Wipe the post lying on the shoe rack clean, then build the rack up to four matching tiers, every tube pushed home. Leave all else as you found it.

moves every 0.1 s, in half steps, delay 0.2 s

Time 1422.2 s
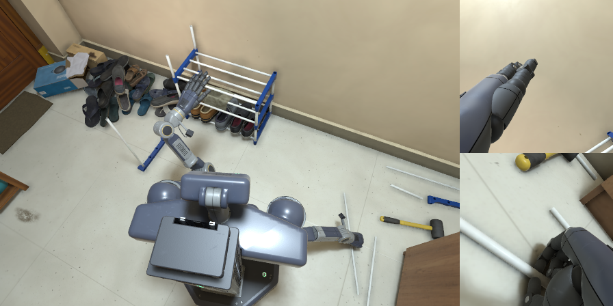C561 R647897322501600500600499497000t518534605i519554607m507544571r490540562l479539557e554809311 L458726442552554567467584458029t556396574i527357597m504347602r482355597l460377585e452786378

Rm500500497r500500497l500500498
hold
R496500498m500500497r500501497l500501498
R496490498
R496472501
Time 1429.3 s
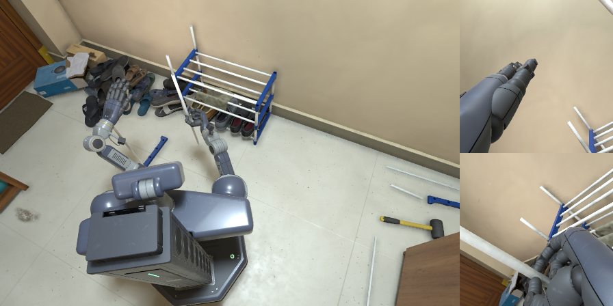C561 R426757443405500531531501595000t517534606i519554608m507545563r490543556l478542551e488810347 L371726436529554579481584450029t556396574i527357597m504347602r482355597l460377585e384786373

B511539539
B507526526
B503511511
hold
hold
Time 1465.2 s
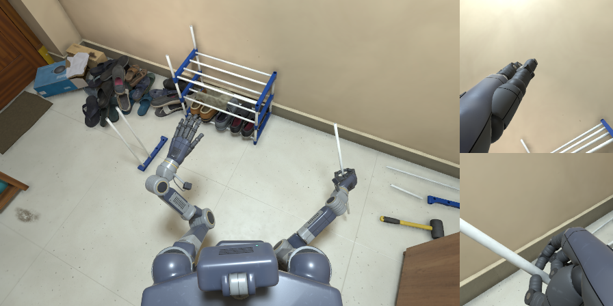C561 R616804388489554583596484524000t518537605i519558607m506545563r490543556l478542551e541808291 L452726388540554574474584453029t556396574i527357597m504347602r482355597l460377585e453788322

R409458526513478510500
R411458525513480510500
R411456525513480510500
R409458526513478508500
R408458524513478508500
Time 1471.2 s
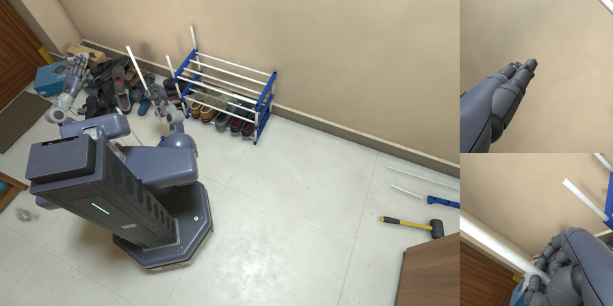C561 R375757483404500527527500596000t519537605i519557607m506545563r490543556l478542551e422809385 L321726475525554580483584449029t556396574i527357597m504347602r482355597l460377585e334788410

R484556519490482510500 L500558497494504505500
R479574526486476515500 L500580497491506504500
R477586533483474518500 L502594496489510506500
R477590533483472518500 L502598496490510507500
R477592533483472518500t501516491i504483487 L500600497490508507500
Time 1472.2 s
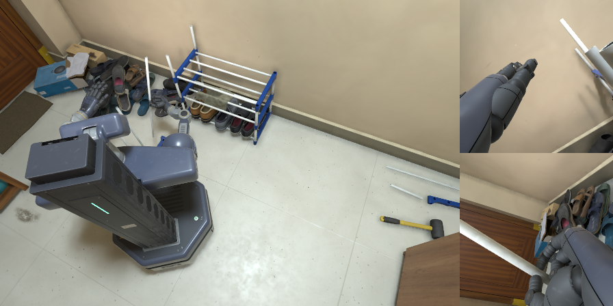C561 R364796496404475489483525595000t518537605i519557606m506545563r490543556l478542551e419806397 L321770473529568567468573439029t556396574i527357597m504347602r482355597l460377585e336804387

R495550504 L502598496488508507500
R498530501 L500598497489510508500
R500516500 L500598497490510507500
L503600498489508506500
L503600498488508507500
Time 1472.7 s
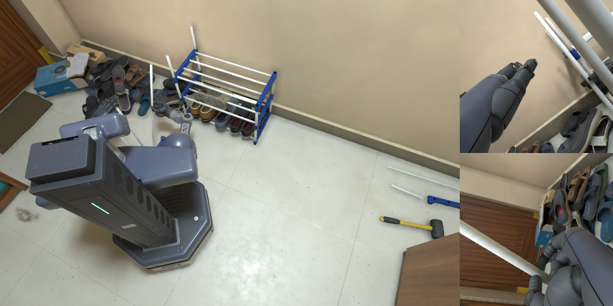C561 R362810498406470484475528593000t518537605i519557606m506545563r490543556l478542551e417803406 L322798472530577556458564435029t556396574i527357597m504347602r482355597l460377585e336808376

L502598496489510508500
R500498497500498500500 L502600496490510507500
L502600496489508506500
L502598496488508507500
R500498500 L500598497489508508500
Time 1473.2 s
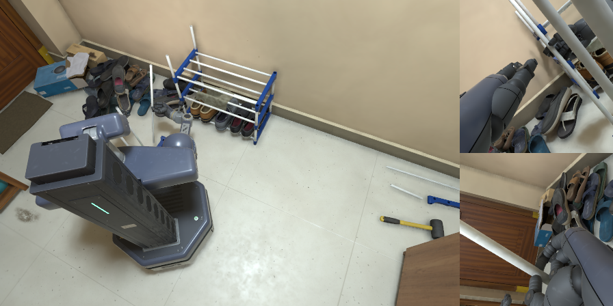C561 R362810498406471483475528593000t518537605i519557606m506545563r490543556l478542551e417803406 L322826470529584545448554434029t556396574i527357597m504347602r482355597l460377585e336810372

L502598499490510507500
L503600498490510507500
L502598496489508508500
L502598496488508507500
L502594499489508506500
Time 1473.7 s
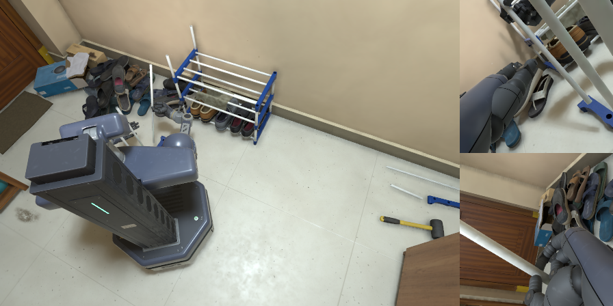C561 R362810498406471483475528593000t518537605i519557606m506545563r490543556l478542551e417802406 L323855469527590534439543433029t556396574i527357597m504347602r482355597l460377585e334809376

L502586499492508506500
L500564497494506505500
L500540497495504504500
L502518499
L502504499500500503500
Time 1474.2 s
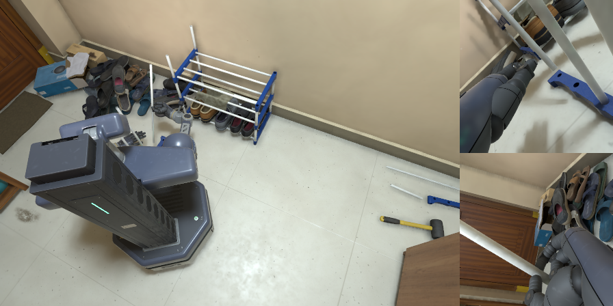C561 R362810498406471483475528593000t518537605i519557606m506545563r490543556l478542551e417802406 L323877468525594524433535434029t556396574i527357597m504347602r482355597l460377585e329805385

hold
hold
R502512496
R503526490
R506540485
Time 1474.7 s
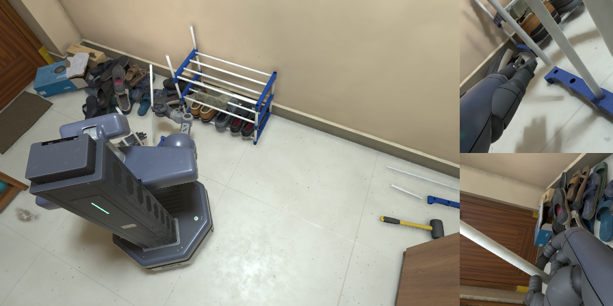C561 R362810498406471483475528593000t518537605i519557606m506545563r490543556l478542551e417802406 L323879468524594523432533435029t556396574i527357597m504347602r482355597l460377585e328805386

R508546484
R505540486
R503528490
R502514496
hold
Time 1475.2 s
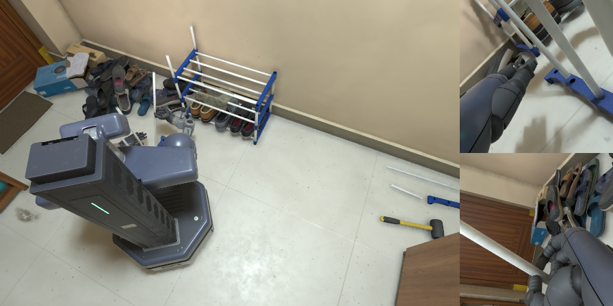C561 R364821494406471483475528593000t518537605i519557606m506545563r490543556l478542551e418803406 L323879468524594523432533435029t556396574i527357597m504347602r482355597l460377585e328805386

hold
R502502499
R502504499
R502506499
R500506500
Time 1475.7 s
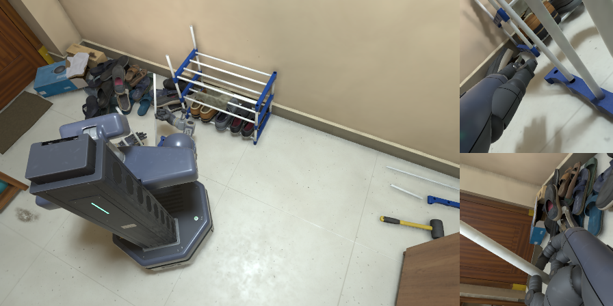C561 R364823494406471483475528593000t518537605i519557606m506545563r490543556l478542551e419803406 L323879468524594523432533435029t556396574i527357597m504347602r482355597l460377585e328805386

R500504500
hold
R501498502
R502498503
R504500505
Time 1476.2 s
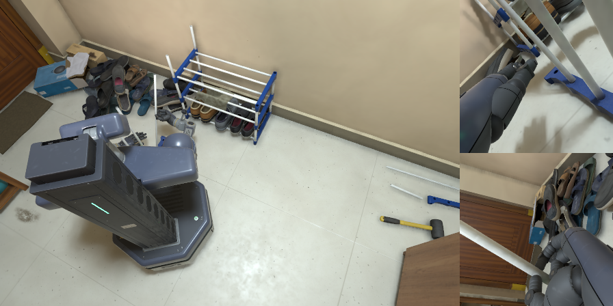C561 R364824494406471483475528593000t518537605i519557606m506545563r490543556l478542551e419802407 L323879468524594523432533435029t556396574i527357597m504347602r482355597l460377585e328805386

R501500502502500499500
R485490476511500492500
R466482448522500486500
R458478434527502482500
R455482431528502481500
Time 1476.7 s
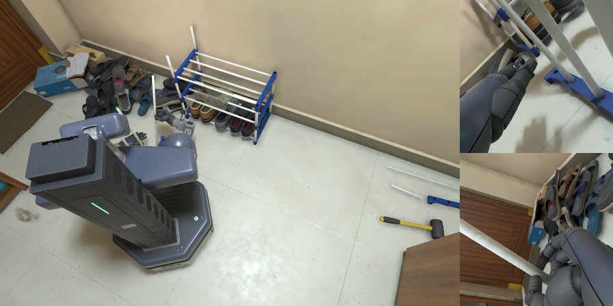C561 R362823491405476482476524594000t518537605i519557606m506545563r490543556l478542551e419803406 L323879468524594523432533435029t556396574i527357597m504347602r482355597l460377585e328805386

R455486431528500484500
R459490436526498485500
R473494458517500490500
R487498482506500495500
R496500495
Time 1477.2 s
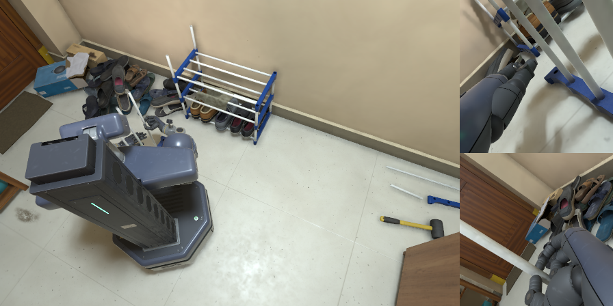C561 R350821473402497478478503598000t518537605i519557606m506545563r490543556l478542551e422809386 L323879468524594523432533435029t556396574i527357597m504347602r482355597l460377585e328805386

R499500498
R502502499501500502500
hold
R500502500
hold
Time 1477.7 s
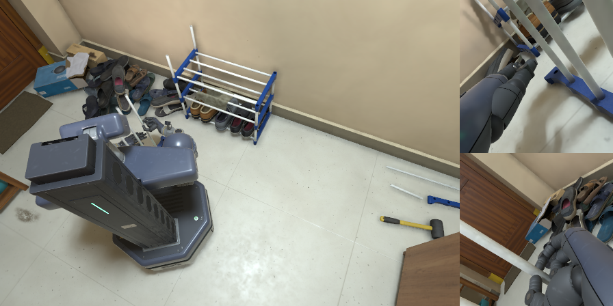C561 R349821472402498478478502598000t518537605i519557606m506545563r490543556l478542551e423810384 L323879468524594523432533435029t556396574i527357597m504347602r482355597l460377585e328805386

hold
L500500500
hold
Rt502513494i503487492 L497496500
Rt501504498i501495497 L488488494501498494500
Rt500499500i500501500 L476478488502496489500
Rt500498500i500502500 L457460477502494483500
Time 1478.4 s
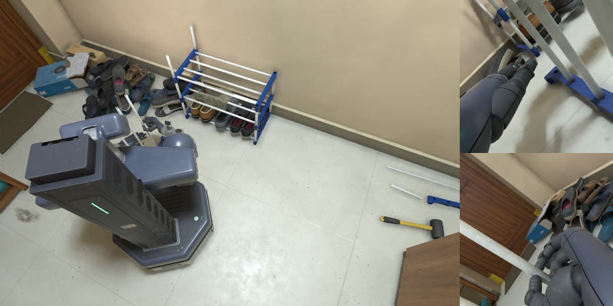C561 R349821472402498478478501598000t518537605i519557606m506545563r490543556l478542551e423810384 L323879468524594523432533435029t556396574i527357597m504347602r482355597l460377585e328805386

Rt500497501i500503500 L441444469503490478500
Rt500496501i500503500 L431434465504488472500e478496501
Rt498489501i498512500m500499505r500498504l500499504 L429432463504490469500e472492509
R502498499t498491500i498510501m500500506r500499503l500499503 L428430464504490469500
R506498501m500500506r500498507l501498506 L428430464504488472500
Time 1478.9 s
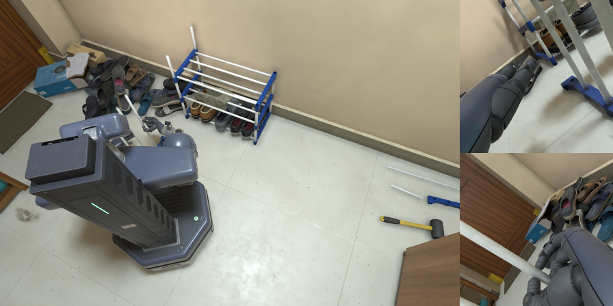C561 R349821472402498478478502598005t518532606i519561607m506545563r490543556l478542551e423810384 L311867462538588528445547431029t556396574i527357597m504347602r482355597l460377585e324805385

R517498502m500500506r500499504l501499503 L439426469503488475500
R529498505t500499500m500499505r500500504 L455420477501488479500
R542500509m500499504r500500502l500500502 L476410491499486486500
R550500510r500500502 L494404499496484491500
R553498510502500496500r500500502 L506398505494484495500
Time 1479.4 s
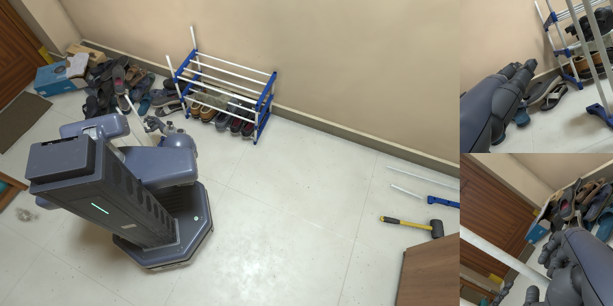C561 R353821473402498478478502598019t516523606i517571608m506544572r490541563l478539556e424810384 L294846453555575537466561428029t556396574i527357597m504347602r482355597l460377585e318803385

R551494511507500490500r500500502l501500502 L512394509495484496500
R547490512511500482500r500499501 L514394512496482498500
R541486511515500476500r500499501 L513396510495482496500
R537484509517502472500 L513394510495484496500
R537484509517502470500 L513394510495484496500
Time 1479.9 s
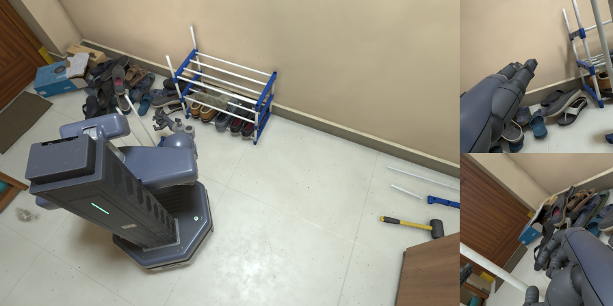C561 R366821476403507479479499598019t517523607i517571608m506543574r490541566l479539559e426810385 L294818455552574542481558421029t556396574i527357597m504347602r482355597l460377585e327806382

R537484509519500468500 L513394510496482498500e507490522
R537482509519500468500 L514396509496482498500e504486532
R537482509520500470500 L520400510496484498500
R536484508520500470500 L528406514496482501500
R534484509519502468500 L548420517495480506500
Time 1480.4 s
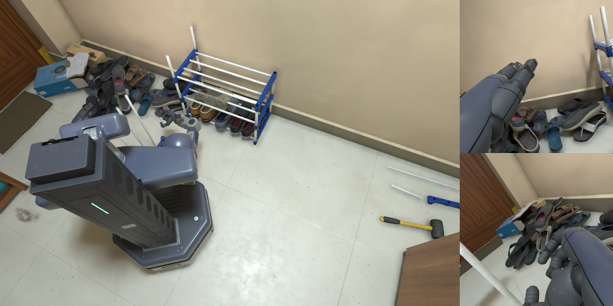C561 R377818479409538483478489597019t517523607i517571608m506543574r490540566l479539559e427810386 L297789458546575547496554416029t556396574i527357597m504347602r482355597l460377585e330805386

R534484509519502468500 L570438520494478512500
R536484508517500470500 L587452525493476518500
R535486506517500470500 L598460526494476519500
R534486509520500470500 L601462527494476519500
R533484507520500470500 L599462525493476520500
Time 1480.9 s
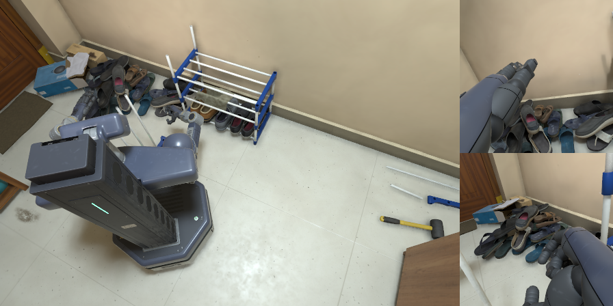C561 R388815482424565493474479594019t517523607i517571608m506543574r490540566l479539559e427810388 L312770463530581550509550414029t556396574i527357597m504347602r482355597l460377585e335803390

R533484507519502468500e493498508 L599462525493476520500
R533486507519502468500 L598464526494476522500
R533486507517500470500 L592468528496476521500e557468529
R533486507517500470500 L580474530496478518500e554466525
R533488507520502470500 L557488532495484514500
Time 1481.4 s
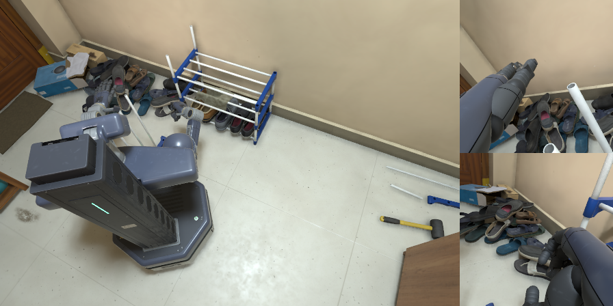C561 R398812485446584508467471590019t517523607i517571608m506543574r490540566l479539559e426810390 L339760471502588548520547414029t556396574i527357597m504347602r482355597l460377585e347799396

R533488507520502470500 L531502534497490510500
R532488506517500470500 L512510529
R529490505517500472500 L499512518501498502500
R522492506513500480500 L494508509
R512494503508502487500
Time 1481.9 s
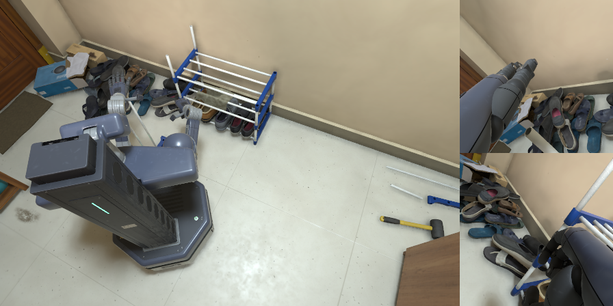C561 R408809488473593523459467585019t517523607i517571608m506543574r490540566l479539559e427809390 L352758480486589545526547415029t556396574i527357597m504347602r482355597l460377585e356793400

R506496501504502492500
hold
hold
hold
hold
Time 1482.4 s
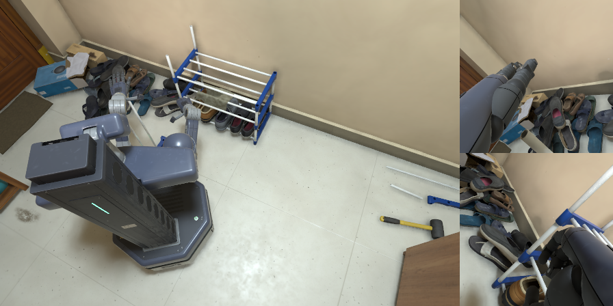C561 R412808489484594530455466583019t517523607i517571608m506543574r490540566l479539559e427810389 L352759481486588545526547416029t556396574i527357597m504347602r482355597l460377585e355794399

L499498498
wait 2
L497514500
L494532499
L494544499
L496544498
L497536500
L499524498
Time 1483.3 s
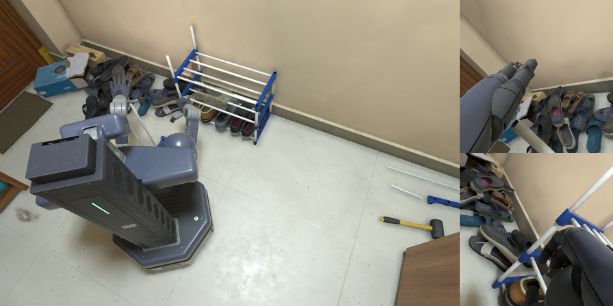C561 R412808489484594530455466583019t517523607i517571608m506543574r490540566l479539559e427810389 L351765481486588545526547416029t556396574i527357597m504347602r482355597l460377585e353797395

L500516500
L500512500
L500514500
L500518500
L500524500
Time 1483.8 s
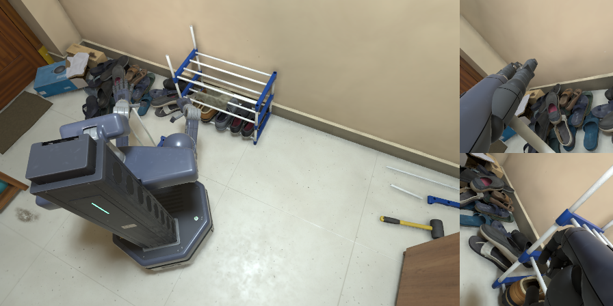C561 R412808489484594530455466583019t517523607i517571608m506543574r490540566l479539559e427810389 L350772481486588545526547416029t556396574i527357597m504347602r482355597l460377585e351801391

L501530502
L501536502
L500540500
L500544500
L498548501
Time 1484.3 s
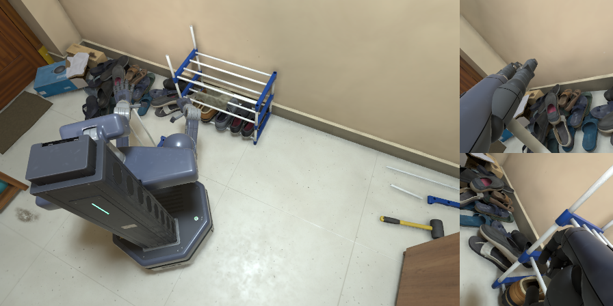C561 R412808489484594530455466583019t517523607i517571608m506543574r490540566l479539559e427809389 L351772481487588546526548416029t556396574i527357597m504347602r482355597l460377585e350801390

L498550501
L498554501
hold
hold
hold
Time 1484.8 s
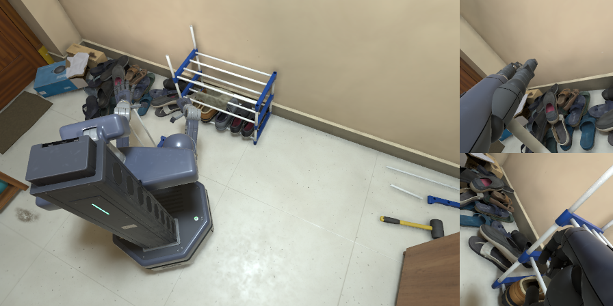C561 R412808489484594530455466583019t517523607i517571608m506543574r490540566l479539559e427810389 L352773481487588545526547416029t556396574i527357597m504347602r482355597l460377585e351801390

L492536503t500501500
L490520503
L491506502
L494494499
L497492500t499499500
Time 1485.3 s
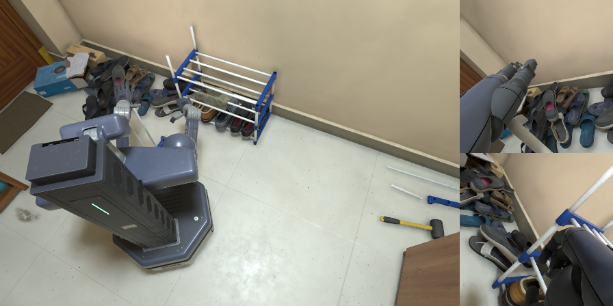C561 R412808489484594530455466583019t517523607i517571608m506543574r490540566l479539559e427810389 L352773481487589543526545415029t555396574i527357597m504347602r482355597l460377585e351801391

hold
L500504497t499499500
L500510497t501500500
L500514500t501500500
L500522500
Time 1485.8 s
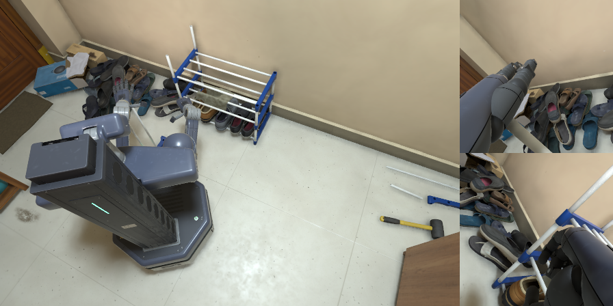C561 R412808489484594530455466583019t517523607i517571608m506543574r490540566l479539559e427810390 L351772481486588545526547416029t555396574i527357597m504347602r482355597l460377585e351801391

L498528501
L500534503t501500500
L500540503
L500546503t499500500
L500550503t497499500
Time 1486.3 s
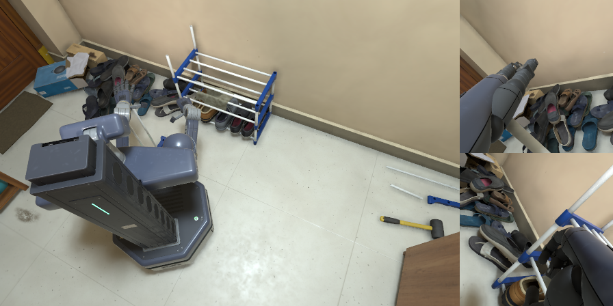C561 R412808489484594530455466583019t517523607i517571608m506543574r490540566l479539559e427809389 L351773481486588546526548416030t557397574i527357597m504347602r482355597l460377585e350801389

L500554503t496499500
L498558501t496499500
L497560502t500501500
Lt502501500
hold
Lt500499500
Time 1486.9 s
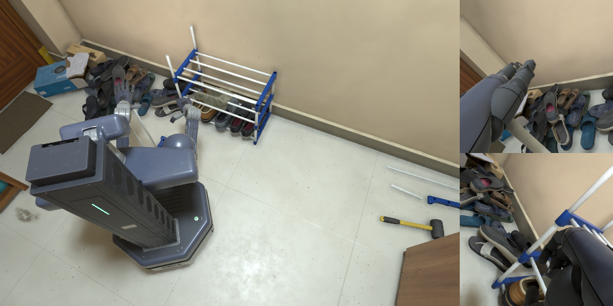C561 R412808489484594530455466583019t517523607i517571608m506543574r490540566l479539559e427810389 L352773480487588545526547416029t553396574i527357597m504347602r482355597l460377585e350801389

Lt500499500
L495556506
L492540506
L491520504t501501500
L491504504t501501500
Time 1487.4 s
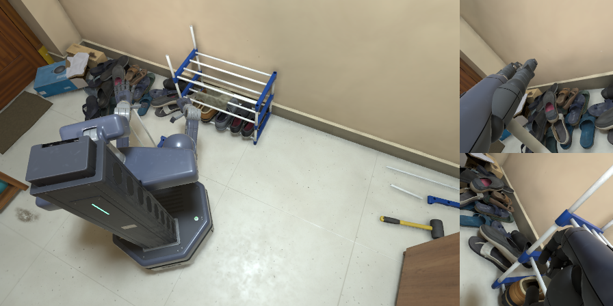C561 R412808489484594530455466583019t517523607i517571608m506543574r490540566l479539559e427810389 L352773480487589544526546415029t555396574i527357597m504347602r482355597l460377585e351801390

L494490502
L497472500506500501500t500500501
L500458497t499499500
L500472497
hold
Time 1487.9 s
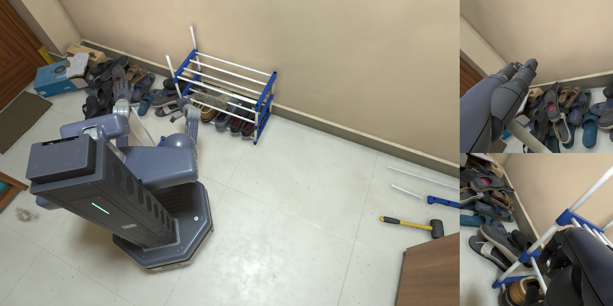C561 R412808489484594530455466583019t517523607i517571608m506543574r490540566l479539559e427810390 L351770481486589544526546415030t557397574i527357597m504347602r482355597l460377585e351800393

L500498500t501501500
hold
L500502497t500500501
L502512493
L504522489t499499500
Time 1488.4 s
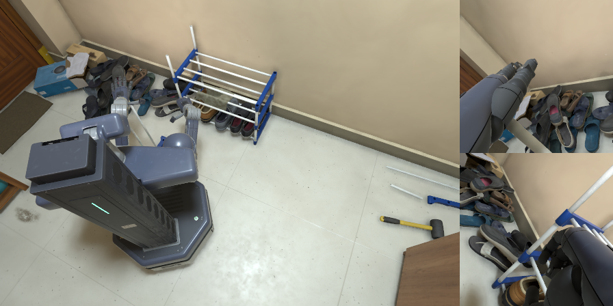C561 R412808489484594530455466583019t517523607i517571608m506543574r490540566l479539559e427810390 L351766481486588545526547416029t556396574i527357597m504347602r482355597l460377585e352798394

L502524493
L500522497
L499518498t501500500
L499514498
L500520500t499500500
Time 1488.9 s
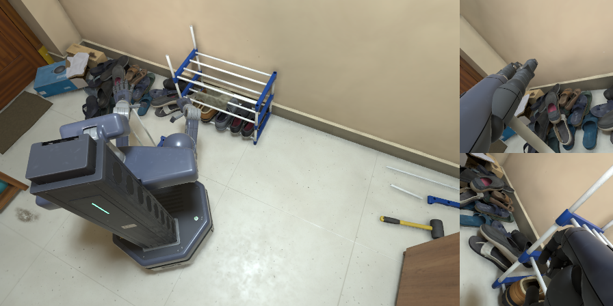C561 R412808489484594530455466583019t517523607i517571608m506543574r490540566l479539559e427810389 L351771479486588545526547416029t556396574i527357597m504347602r482355597l460377585e351801390

L501528502t497499500
L500536500
L498542501t496499500
L500548503t501500500
L498554504
